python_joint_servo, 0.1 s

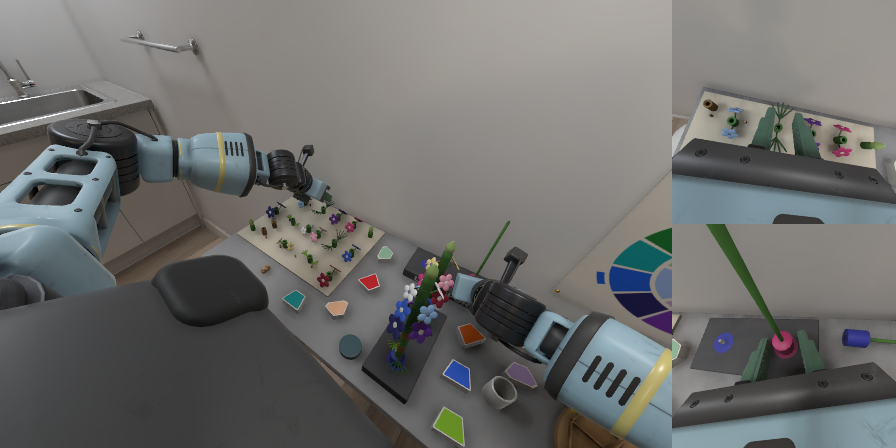R joints 106 7 -104 80 -150 50 78, 637 74 35, 69 31 -65, 41 -91 0, 38. L joints 119 75 -113 93 -123 32 47, 601 525 68, 68 8 -73, 12 -99 0, 25. Torso joints 396. Base. Head 44 42. Camera 178 58 520, 53 52 -67, 70 -71 0
right.servo_j([1.845, 0.129, -1.812, 1.398, -2.623, 0.876, 1.354])
right.gripper.move(0.038)
left.servo_j([2.085, 1.310, -1.977, 1.620, -2.145, 0.564, 0.816])
left.gripper.move(0.025)
torso.move(0.396)
base.move(0.000, 0.000, 0.000)
head.move(0.774, 0.736)

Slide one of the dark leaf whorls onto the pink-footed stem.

right.servo_j([1.845, 0.128, -1.811, 1.397, -2.623, 0.876, 1.353])
left.servo_j([2.035, 1.298, -1.976, 1.603, -2.195, 0.525, 0.863])
